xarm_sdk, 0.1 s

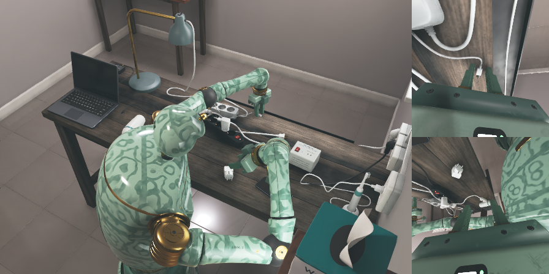R 353 73 1057, -46 53 -71, -75 -66 -1, 44. L 572 574 836, 4 -7 -100, 85 53 0, 25. Base. Camera 147 -785 2029, 8 71 -70, 99 -13 -2
right.set_servo_cartesian([353.4, 72.6, 1057.4, -179.6, 44.9, -48.2])
right.set_gripper_position(343)
left.set_servo_cartesian([572.0, 574.1, 836.2, -180.0, 4.9, 122.3])
left.set_gripper_position(197)
base.move(0.0, 0.0, 0.0)

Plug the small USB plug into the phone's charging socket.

right.set_servo_cartesian([353.5, 72.4, 1057.4, -179.6, 44.9, -48.2])
left.set_servo_cartesian([572.0, 574.4, 830.9, -179.9, 4.8, 122.7])
base.move(-0.1, 0.1, 0.0)
